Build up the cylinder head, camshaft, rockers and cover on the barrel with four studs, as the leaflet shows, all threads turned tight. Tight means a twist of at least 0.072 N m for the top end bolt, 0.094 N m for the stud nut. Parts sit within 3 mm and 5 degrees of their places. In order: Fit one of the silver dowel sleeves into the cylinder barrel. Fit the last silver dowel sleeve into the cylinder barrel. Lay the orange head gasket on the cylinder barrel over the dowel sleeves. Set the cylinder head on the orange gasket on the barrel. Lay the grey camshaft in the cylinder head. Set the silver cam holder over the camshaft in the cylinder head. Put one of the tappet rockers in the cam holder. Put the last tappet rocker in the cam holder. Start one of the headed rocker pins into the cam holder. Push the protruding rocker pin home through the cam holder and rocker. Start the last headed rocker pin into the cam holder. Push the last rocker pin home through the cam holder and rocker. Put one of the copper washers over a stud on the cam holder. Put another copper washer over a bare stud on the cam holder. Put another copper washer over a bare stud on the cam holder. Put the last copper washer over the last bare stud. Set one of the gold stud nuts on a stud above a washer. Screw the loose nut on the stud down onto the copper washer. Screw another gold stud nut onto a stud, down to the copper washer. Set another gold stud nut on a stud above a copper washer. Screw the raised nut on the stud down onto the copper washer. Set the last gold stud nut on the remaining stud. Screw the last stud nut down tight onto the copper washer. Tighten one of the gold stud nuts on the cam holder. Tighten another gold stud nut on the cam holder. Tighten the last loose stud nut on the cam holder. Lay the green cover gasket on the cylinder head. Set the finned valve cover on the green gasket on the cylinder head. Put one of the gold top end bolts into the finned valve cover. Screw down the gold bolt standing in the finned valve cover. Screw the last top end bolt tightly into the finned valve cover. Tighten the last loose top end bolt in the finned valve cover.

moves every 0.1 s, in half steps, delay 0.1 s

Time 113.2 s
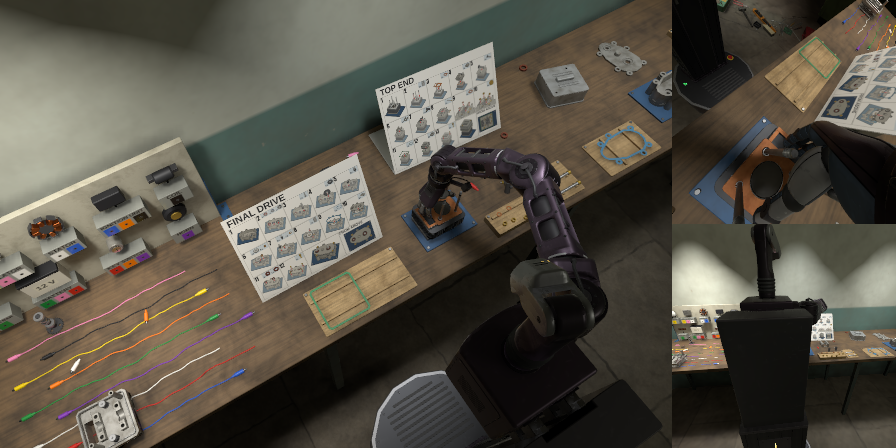C562 R562820437543588521425548454079t512494604i518585605m503584605r489585602l477582589e599735402

R488458490
R488440490
R489424492
R490410494
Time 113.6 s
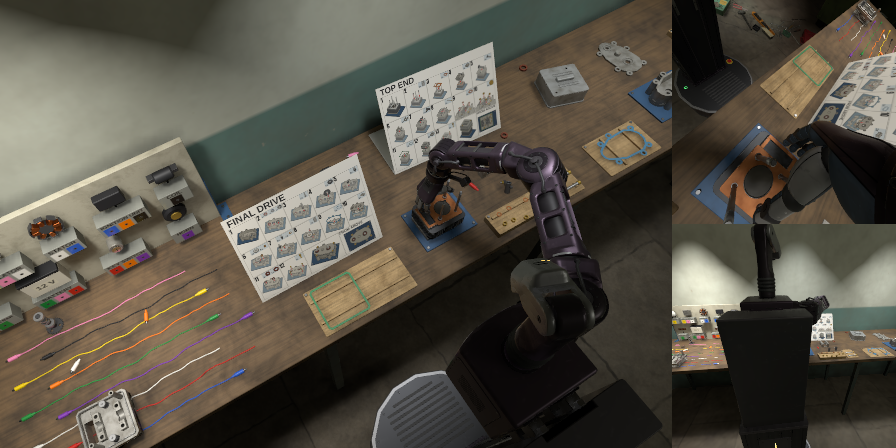C562 R560809435543588521425548454079t512494604i518585605m503584605r489585602l477582589e602730402

R492414493
R497444495
R498480496
R499498498
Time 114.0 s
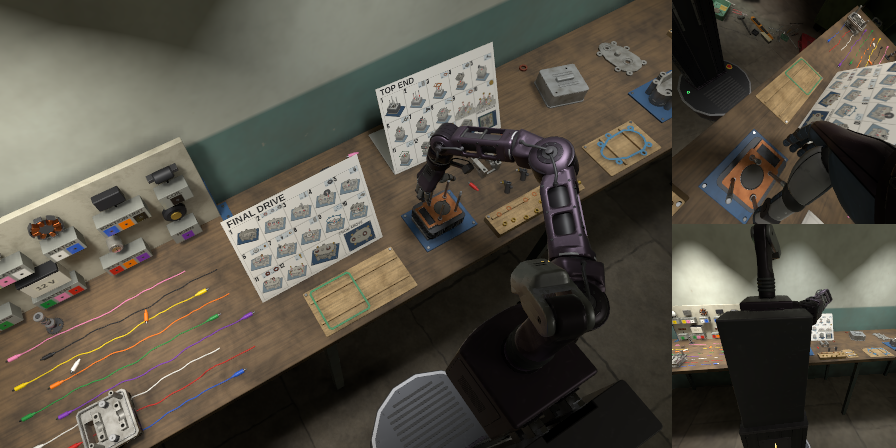C562 R559795435543588521425548454079t512494604i518585605m503584605r489585602l477582589e605720402

hold
Rt500501500i500498500m500499500r500499500l500502499
hold
hold
Rr500499500
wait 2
B500501500
B501506500
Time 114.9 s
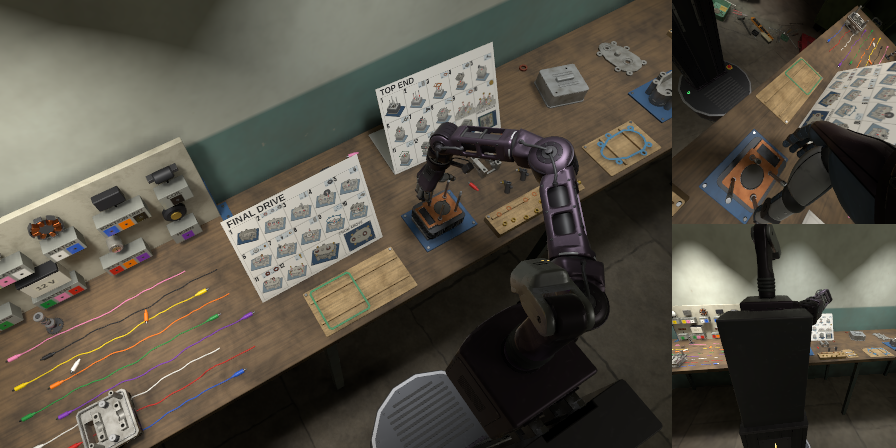C562 R559795435543588521425548454076t512495604i518583605m503584605r489584602l477582589e605720402

B502513500
B504520500
B505526499
B506532499
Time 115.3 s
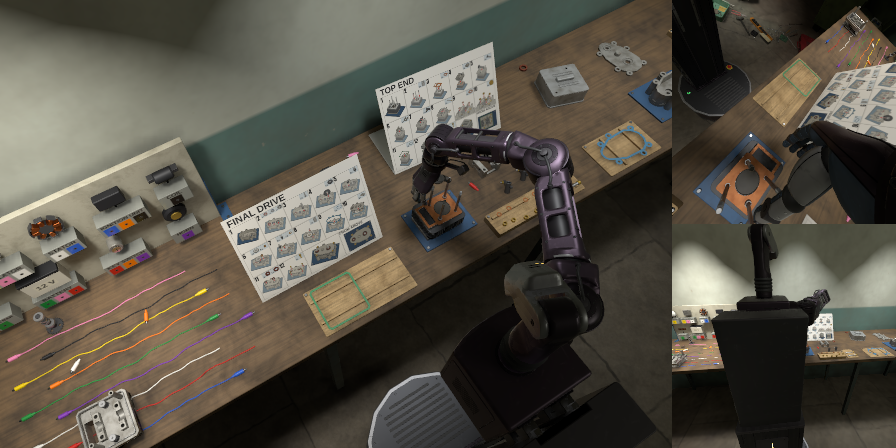C562 R554795433543588521425548454076t512495604i518583605m503584605r489584602l477582589e600720400

B507537499
B508543500
B509549499
B510553499
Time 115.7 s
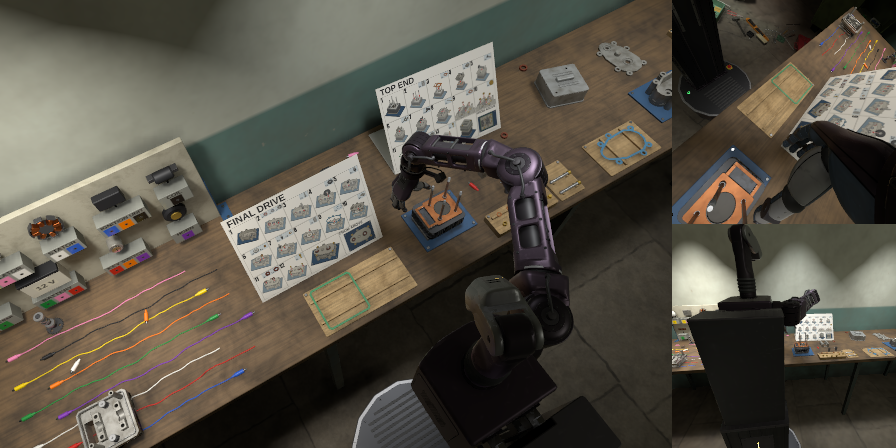C562 R539795428543588521425548454076t512495604i518583605m503584605r489584602l477582589e584720395

B511556499
B512560499
B512564499
B513567499
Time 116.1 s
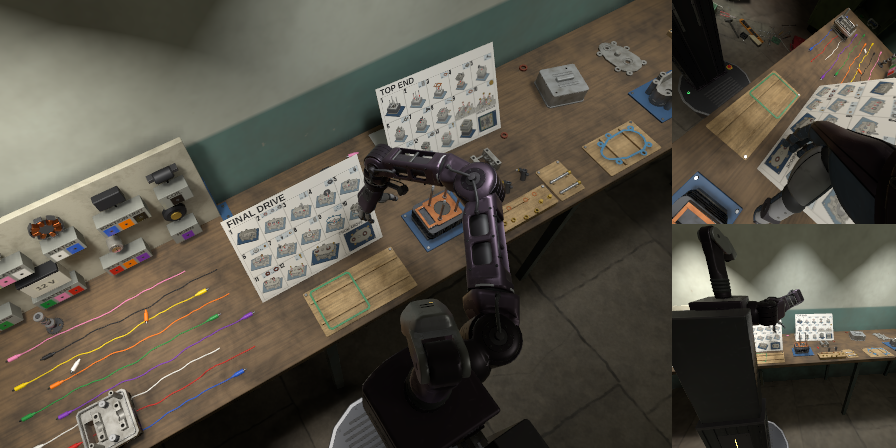C562 R515795419543588521425548454076t512495604i518583605m503584605r489584602l477582589e561720386

B513568499
B513569498
B513570498
B514571499
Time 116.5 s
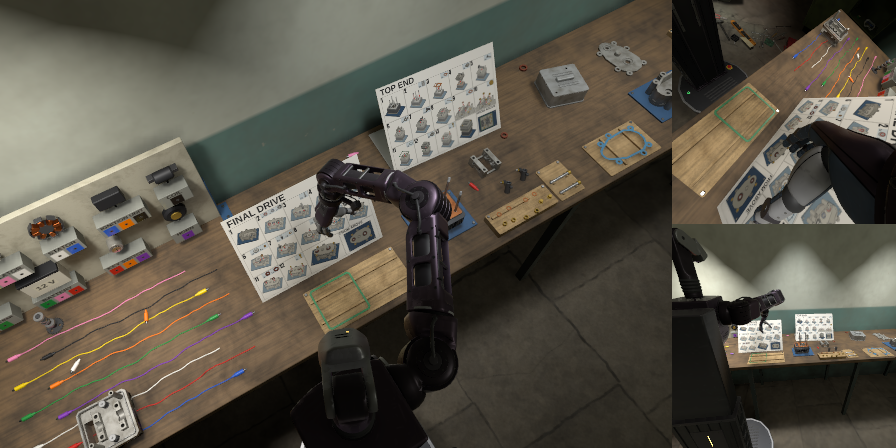C562 R487795409544588521425548455076t512495604i518583605m503584605r489584602l477582589e533720376

B514570499
B513568499
B512567499
B512565499
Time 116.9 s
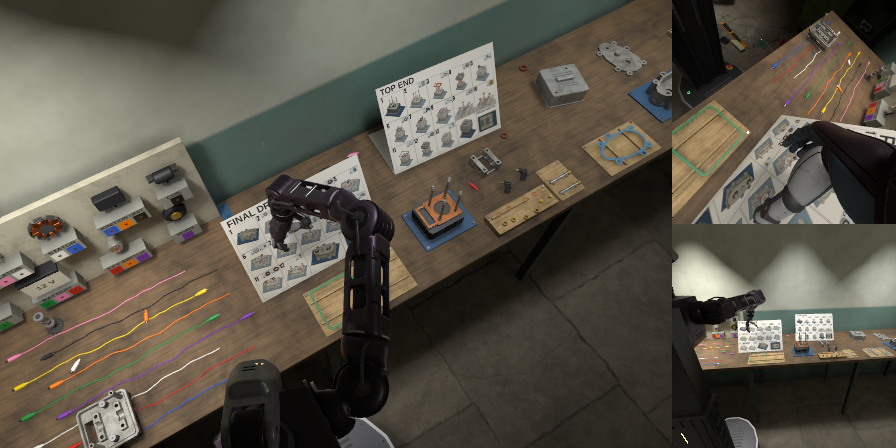C562 R458795399544588521425548455076t512495604i518583605m503584605r489584602l477582589e503720366

B512561499
B511557499
B511554499
B510549499
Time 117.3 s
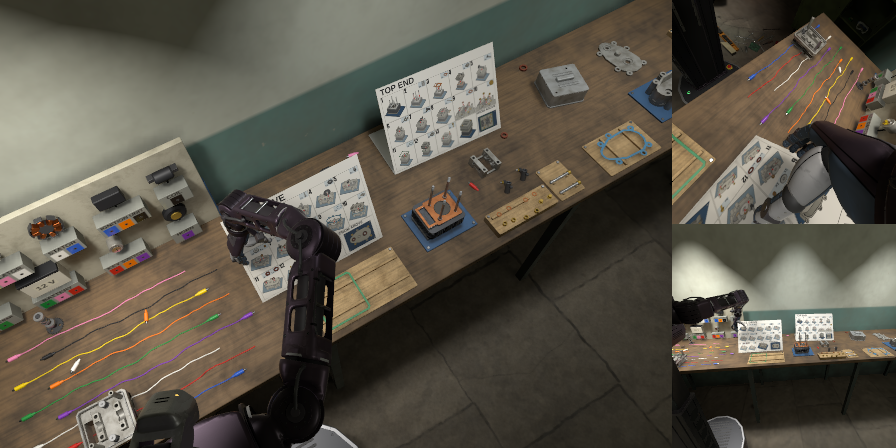C562 R432795390544588520425548455076t512495604i518583605m503584605r489584602l477582589e477720356

B508544499
B507539499
B506534499
B505527499
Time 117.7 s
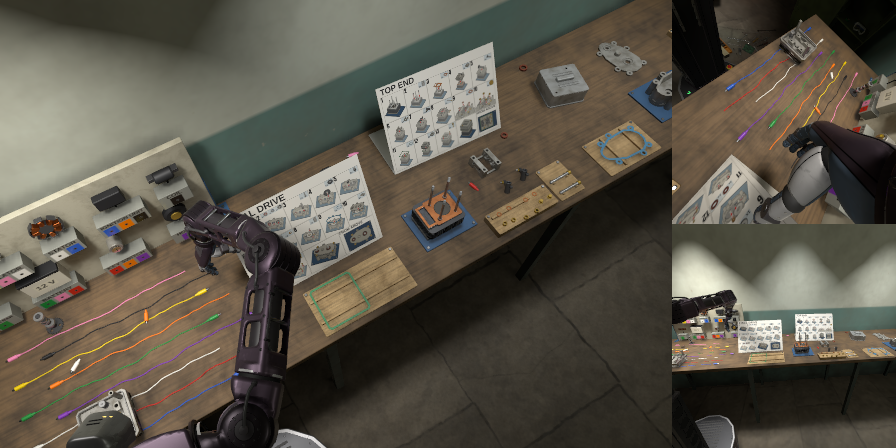C562 R413795383544588520424548455076t512495604i518583605m503584605r489584602l477582589e458720350

B504521500
B503514500
B502508500
hold
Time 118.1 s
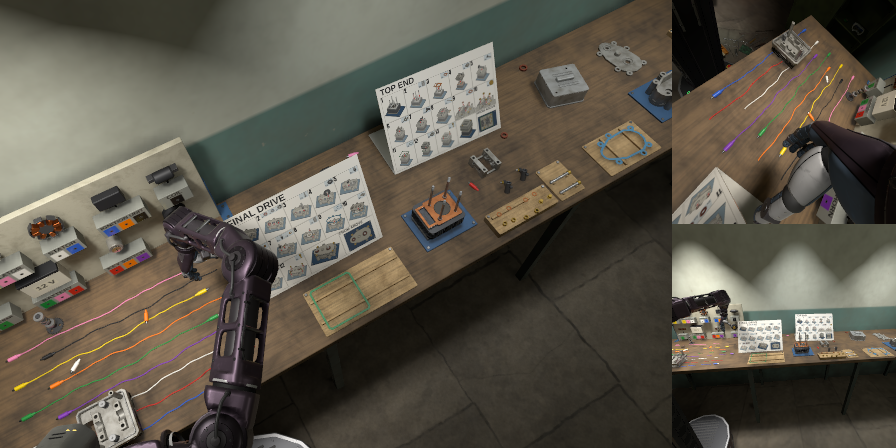C562 R403795380544588520424548456076t512495604i518583605m503584605r489584602l477582589e449720347

hold
hold
hold
hold
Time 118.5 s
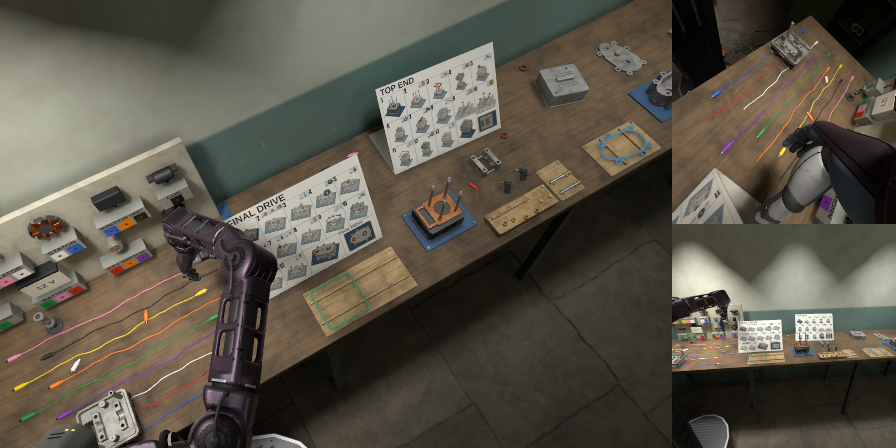C562 R403795380544588520424548455076t512495604i518583605m503584605r489584602l477582589e448720347

R472506463498498501500
R447514428497496504500
R438518415497496504500
R438518415496496505500
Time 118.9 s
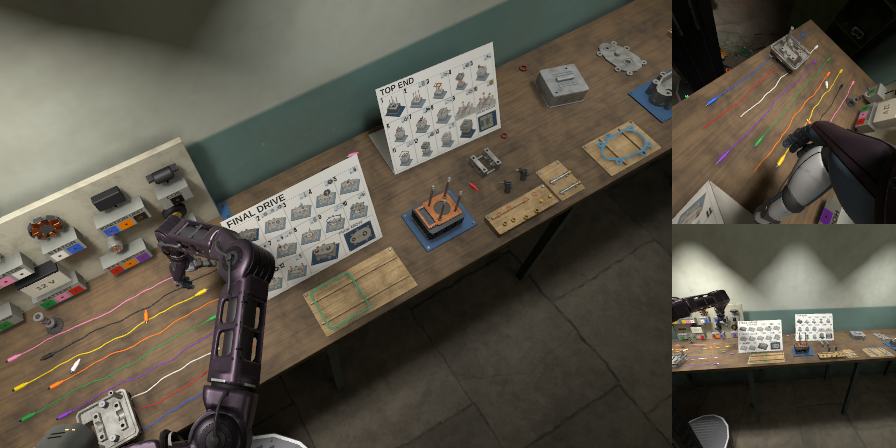C562 R398797373542588520425547454076t512495604i518583605m503584605r489584602l477582589e447720347

R438518415496496505500
R439518416496496506500
R438518415496496506500
R438518415496496505500
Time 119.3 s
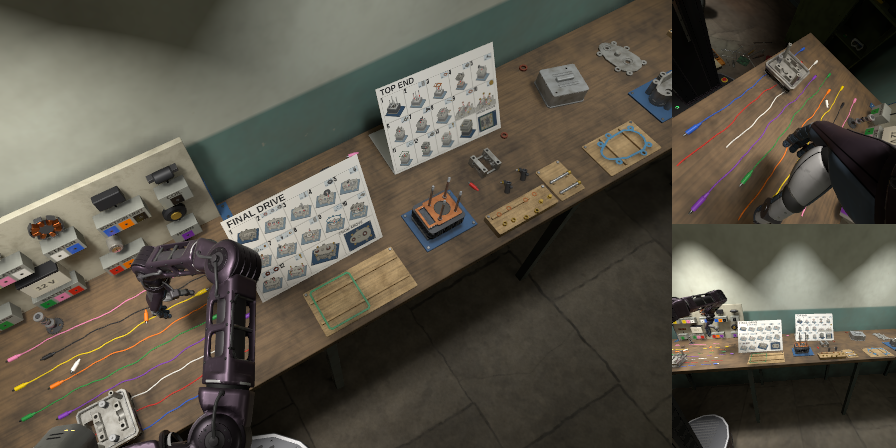C562 R384801355539590519425543450076t512495604i518583605m503584605r489584602l477582589e440720347

R438518415496496505500
R438518415496496505500e442506492
R438518415496496505500e435506488
R439518416496496505500
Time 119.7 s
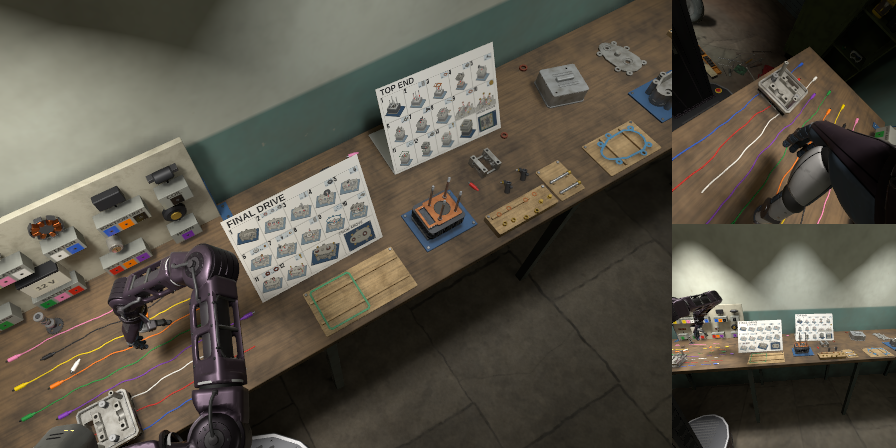C562 R371805337536592517425539447076t512495604i518583605m503584605r489584602l477582589e427722346

R438518415496496506500
R438518415496496506500
R439518416496496505500
R439520416496496505500
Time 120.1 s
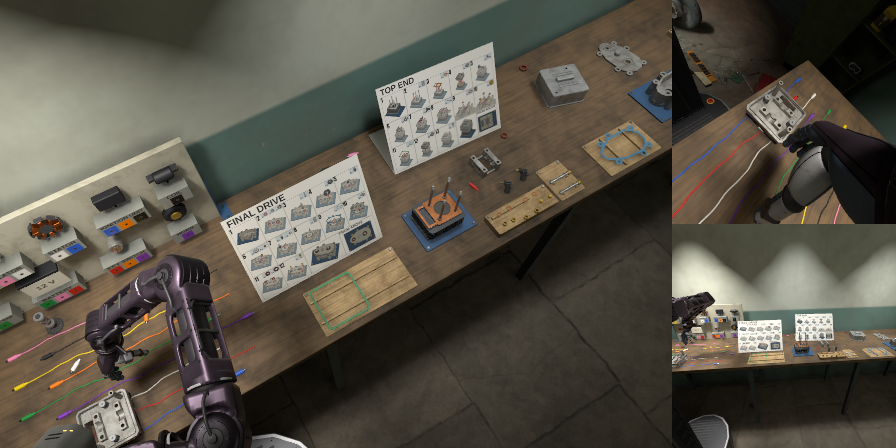C562 R357809319532594516425535444076t512495604i518583605m503584605r489584602l477582589e413725341

R439518416496498506500
R441518416496496506500
R439518416496496505500e442544458
R439520416497496504500e459566460
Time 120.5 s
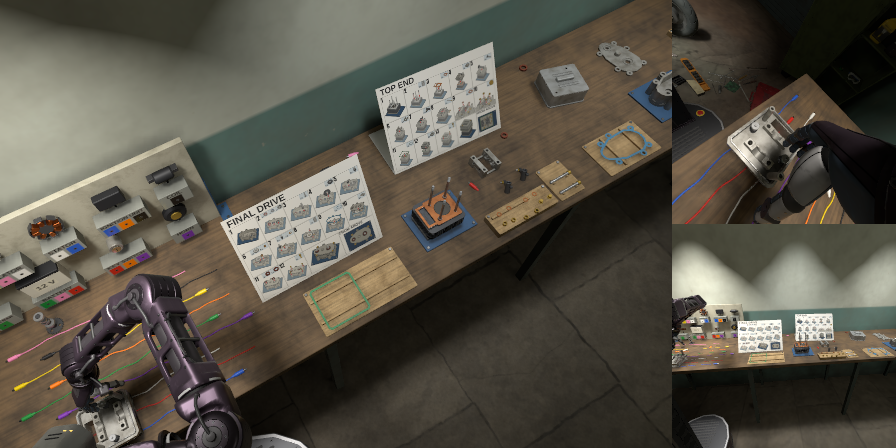C562 R344814301528595513426531440076t512495604i518583605m503584605r489584602l477582589e398730334

R439520416496496506500e460578453
R445516423496496506500e466572450
R466510452e481546467
R489502483
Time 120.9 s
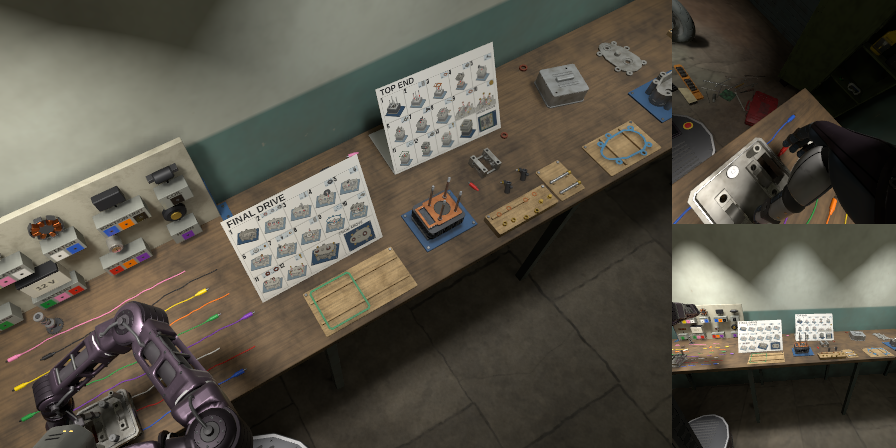C562 R330818283525596512427527437076t512495604i518583605m503584605r489584602l477582589e389745323

hold
hold
hold
hold
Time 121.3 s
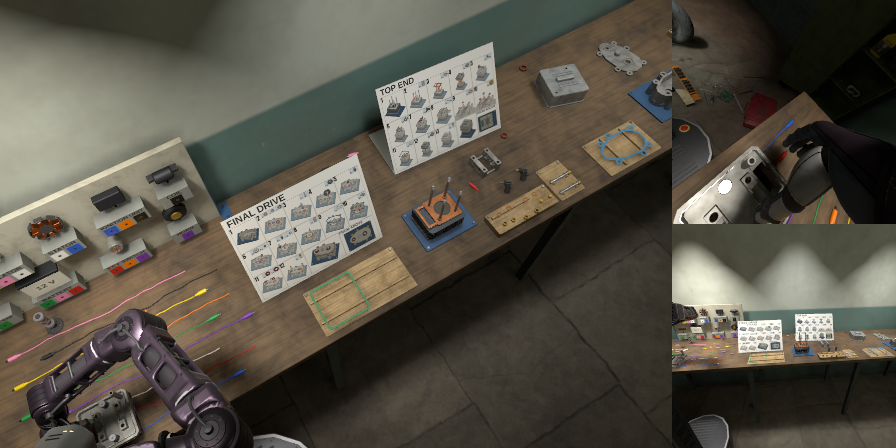C562 R329818281524596512427526437076t512495604i518583605m503584605r489584602l477582589e389747322

R502502499
hold
hold
hold
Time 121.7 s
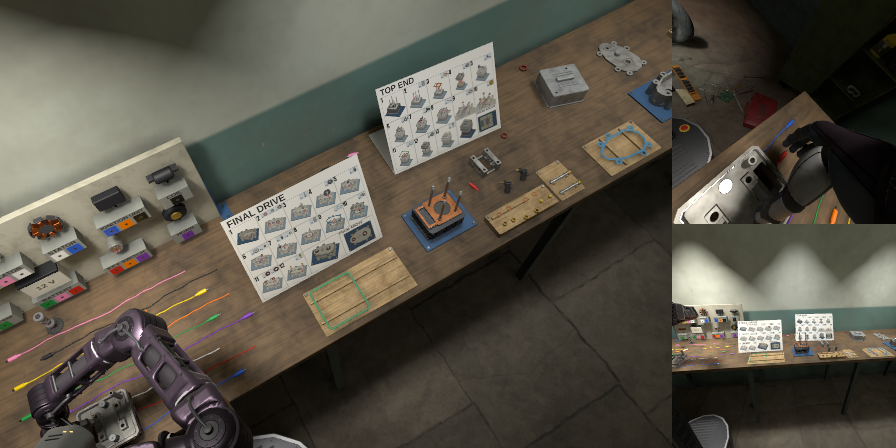C562 R329818281524596512427526437076t512495604i518583605m503584605r489584602l477582589e389747322

R498536501e510544488
R496570502e519584475
R498576501e518588466
R500564500e517570467
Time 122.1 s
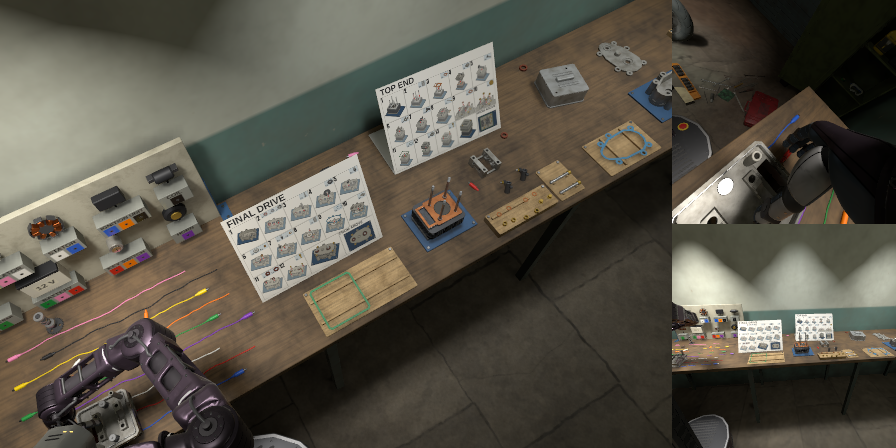C562 R329828282525596511427526437076t512495604i518583605m503584605r489584602l477582589e390756319

R502550499e515552472
R502538499e511538477
R499530498e508528480
R499524498e505522484
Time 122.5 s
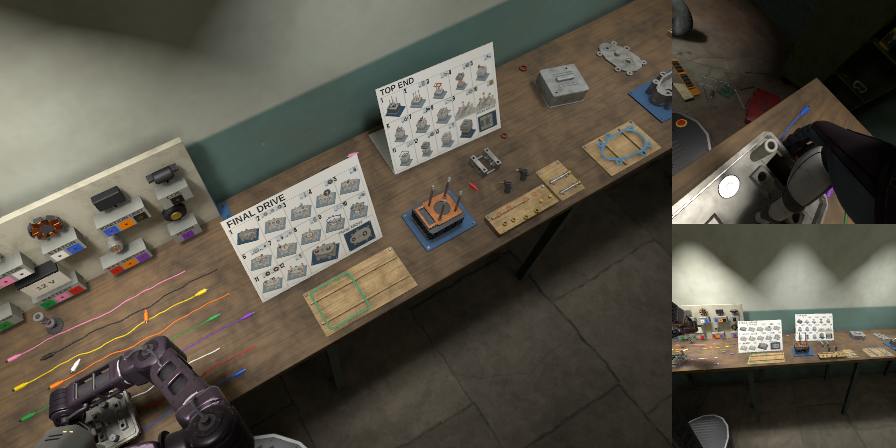C562 R329838282525596511427526437076t512495604i518583605m503584605r489584602l477582589e393768313

R501514497e504512491
hold
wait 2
Rt500506500i500494500m500494500r500496500l500495502
hold
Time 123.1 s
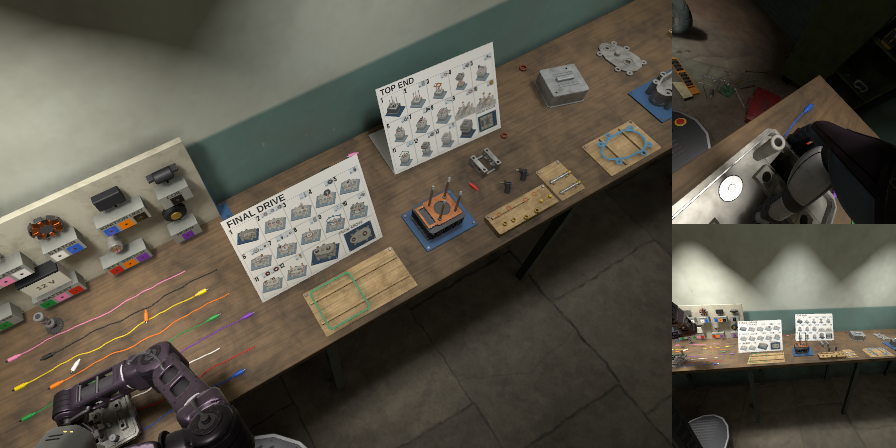C562 R329841282524596512427526437076t512495604i518583605m503584605r489584602l477582589e394771311

Rt500506500i500494500m500494500r500496500l500495502
Rt500506500i500494500m500494500r500496500l500495501
R500500500t500506500i500494500r500496500l499495500
Rt500506500i500494500m500495500r500495500
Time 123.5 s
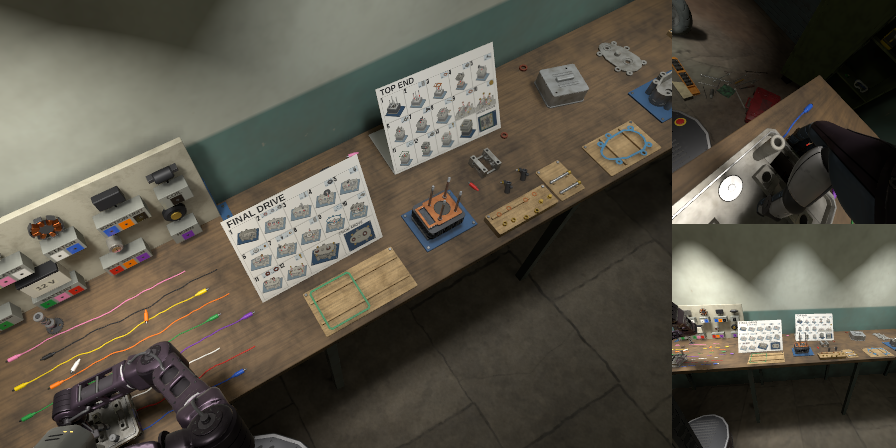C562 R329841282524596512427526437062t512502604i517576605m504576605r489579602l478574592e394771311

Rt500501500i500499500m500495500r500495500
Rm500495500r500495500l500497499
Rm500495500r500495500l500495500
Rt500514500i500492500m500498500r500494500l500499500
